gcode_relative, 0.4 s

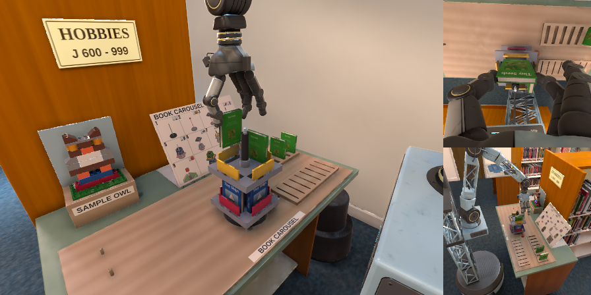R 559 0 316, 0 0 -100, -14 -99 0, 69, tips 0 -49 176, 30 97 176, 0 44 178, -30 96 176. Camera 183 450 499, 62 -66 -43, -74 -67 -5

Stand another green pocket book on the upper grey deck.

G91 G1 X0.9 Y2.3 Z-7.7 A0.0 B0.0 C0.0 S54.6
